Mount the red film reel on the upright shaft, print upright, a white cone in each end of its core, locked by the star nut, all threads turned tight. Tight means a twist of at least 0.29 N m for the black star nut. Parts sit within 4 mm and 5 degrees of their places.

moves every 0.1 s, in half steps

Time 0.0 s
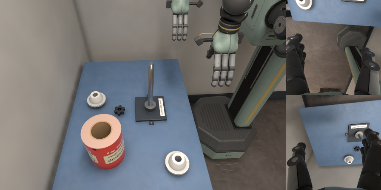C547 R539611459501600500505500400126t500425645i523574647m500574647r477574647e574528526 L563606381501600500496500600126t500576645i523426647m500426647r477426647e636522363

R503498502 L503498502
B503502503
B510507511
B520513522
B530520532
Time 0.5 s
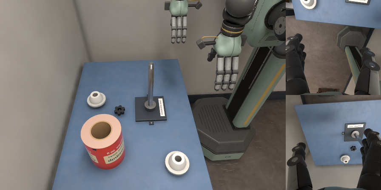C547 R535611450500600500509500400126t500425645i523574647m500574647r477574647e569528520 L563606374501600500491500600126t500576645i523426647m500426647r477426647e636522359

B539526541
B546531548
B549535553
B552537557
L506498500 B552537557
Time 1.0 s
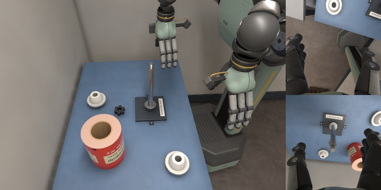C547 R519611405501600501528500404126t500425645i523574647m500574647r477574647e540528484 L560607336501600500472500596126t500576645i523426647m500426647r477426647e636522338

B551536557
B548534553
B543530547
B536525539
B527518530
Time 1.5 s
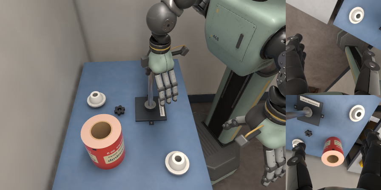C547 R512611363501600501545501411126t500425645i523574647m500574647r477574647e519528442 L566607302501600501455500590126t500576645i523426647m500426647r477426647e640522317

B519512521
B509506510
hold
hold
hold
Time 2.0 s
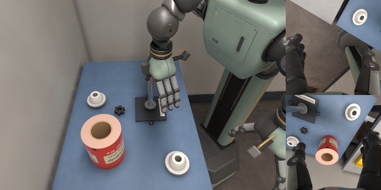C547 R513611358500600500547500412126t500425645i523574647m500574647r477574647e515528434 L568606299501600500453500588126t500576645i523426647m500426647r477426647e642522313

R499502498
hold
hold
hold
hold
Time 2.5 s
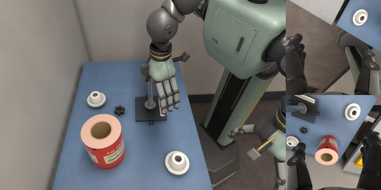C547 R512611357501600501547500412126t500425645i523574647m500574647r477574647e515528433 L568607298501600500453500588126t500576645i523426647m500426647r477426647e641522313

R492498511496510496500t500502500i500498500m500498500r500498500 L498502505505490506500t500497500i500503500m500503500r500503500
R477500516490520489500t500504502i500498501m500498501r500498501 L492508506514476511500t500496502i500502501m500502501r500502501
R445508529484536481500t500501500i500499500m500499500r500499500 L480522510524460517500t500499500i500501500m500501500r500501500
R416516542480550472500t500503500i500497500m500497500r500497500 L470536515530446521500t500497500i500503500m500503500r500503500
R398528551476558465500t500503499i500496499m500496499r500496499 L462550523537436520500t500497501i500502501m500502501r500502501
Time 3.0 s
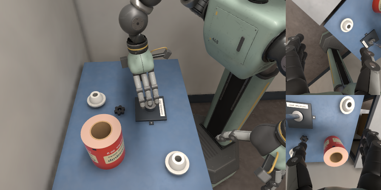C547 R499614364515598485516483403124t500428646i523570647m500570647r477570647e501535448 L562613301484597517428477565124t500572646i523430647m500430647r477430647e648534304

R395538550474558461500t500504499i500496499m500496499r500496499 L459560529539432516500t500489504i500505502m500505502r500505502
R395548545475558459500t500503499i500496499m500496499r500496499e430596611 L462570532543428510500t500499499i500501499m500501499r500501499
R401556540477554458500t500504500i500495500m500495500r500495500 L465574533543428506500t500498500i500501500m500501500r500501500
R413556532480546459500t500503500i500495500m500495500r500494500 L471572532539434503500t500491502i500504501m500504501r500504501
R431552523482536464500t500503500i500495500m500495500r500495500 L477564529533444499500t500502498i500500499m500500499r500500499
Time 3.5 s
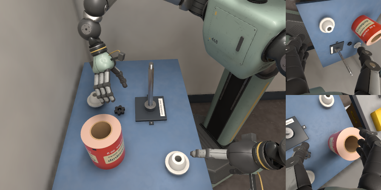C547 R473627373535581453460468414111t500434645i523563646m500563646r477562646e483561475 L552632309461585535409460497114t500565648i523433648m500433648r477433648e655568291

R436554520483534466500t500504500i500495500m500495500r500495500 L479566530532448497500t500498500i500501500m500501500r500501500
R428566522480538459500i500495500m500495500r500496500 L479578535535440494500t500491501i500505501m500505501r500505501e497668495
R419580520476540452500t500504499i500495500m500495500r500495500 L480594541542432490500t500502499i500499500m500499500r500499500e504660516
R418592518474540448500i500495500m500495500r500495500 L485608546545428487500t500506498i500498499m500498499r500498499
R427594514472536447500t500505499i500495500m500495500r500495500 L485608547542430486500
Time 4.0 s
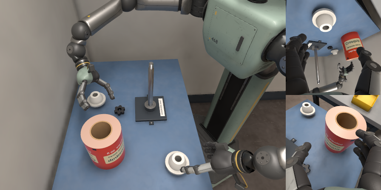C547 R454645377542556429425478438100t500438645i523556646m500556646r477556646e480587483 L546654318447577537424477439113t500565647i523434648m500434648r477434648e657609292

R436594510472530449500t500504500i500495500m500495500r500496500 L487606546539436485500t500505498
R448580503476522456500t500505500i500495500m500495500r500495500 L488590539531446487500
R469558500481516467500t500504500i500496500m500496500r500495500 L489566528520464490500
R486534498487510478500t500505500 L493538517511480495500
R495512498493506490500t500505500 L497514508
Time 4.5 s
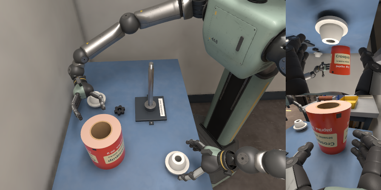C547 R441664377542523412410500457087t500445645i523550646m500550646r477549646e483610472 L542675327441574531457504410119t500569645i523432647m500432647r477432647e658627301

Rt500505500
Ri500497500m500497500r500498500
Rt500506501i500495501m500495501r500496501
Rt500501500i500499500m500499500r500500501
Rt500501500i500501500m500501500r500501500
